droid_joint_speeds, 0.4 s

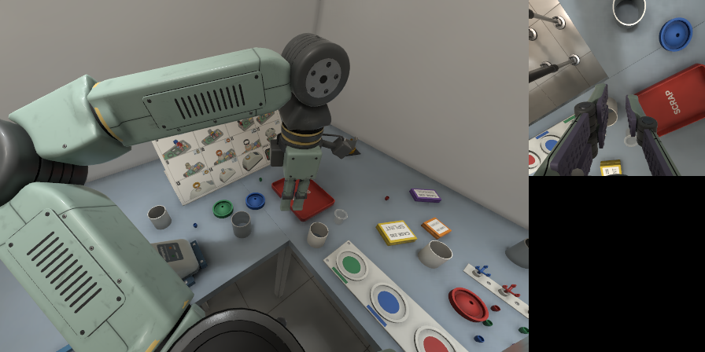R joints -40 115 57 127 51 99 9, 474 -167 148, 2 1 -100, 96 -28 1, 20. Torso joints 581. Base. Camera 234 -27 466, 69 -24 -68, -32 -95 0

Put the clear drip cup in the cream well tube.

[0.91, -0.06, 0.46, -0.35, 0.33, -0.08, -0.35, 0.83, 0.000, 0.000, 0.000, 0.000]
